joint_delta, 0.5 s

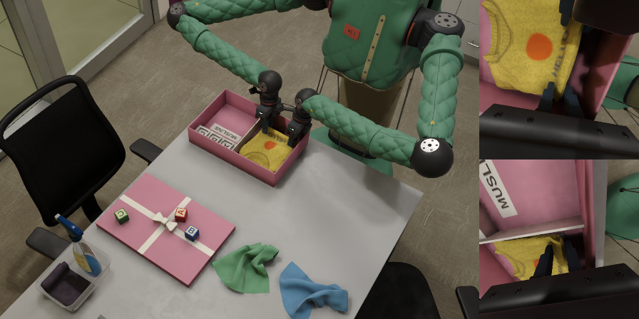R joints 60 59 -82 141 -122 84 171, 494 -180 797, 16 10 -98, -99 1 -16, 24. L joints 90 23 -111 131 65 -72 23, 494 -67 797, 15 -10 -98, -99 -1 -15, 20. Torso joints 612. Base. Camera 1670 474 2324, -51 -34 -79, -56 83 1

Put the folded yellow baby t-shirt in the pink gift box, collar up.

R504502504505507504502499 L507500503504507499501504 B500500500
